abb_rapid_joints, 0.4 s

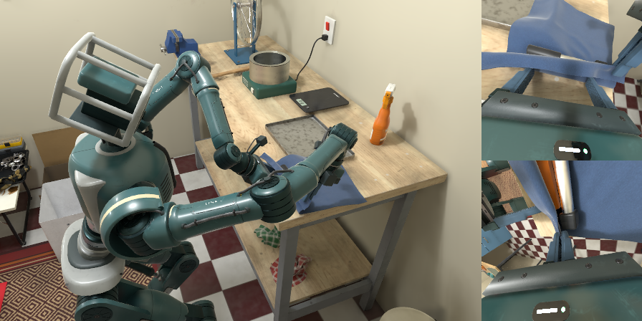R joints 109 21 -109 56 -56 110 -55, 512 -180 926, -41 0 -91, 91 -1 -41, 3. L joints 130 -5 -117 106 -108 68 -63, 469 -70 917, 76 0 -64, 0 -100 0, 100. Torso joints 245. Base. Camera 78 -832 1647, 27 75 -61, 94 -34 -1
T_ROB_R: MoveAbsJ [108.6,21.3,-108.9,56.1,-55.6,110.2,-55.2], vmax, fine, tool0;
T_ROB_R: g_MoveTo 2.6;
T_ROB_L: MoveAbsJ [129.9,-4.9,-117.2,106.4,-108.2,68.1,-62.6], vmax, fine, tool0;
T_ROB_L: g_MoveTo 100.1;
Set_torso [245.1];
Set_base [0.0,0.0,0.0];

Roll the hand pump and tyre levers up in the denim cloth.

T_ROB_R: MoveAbsJ [108.5,21.0,-108.9,55.6,-55.7,110.4,-55.4], vmax, fine, tool0;
T_ROB_R: g_MoveTo 19.6;
T_ROB_L: MoveAbsJ [130.0,-5.0,-117.1,106.4,-108.1,68.2,-62.5], vmax, fine, tool0;
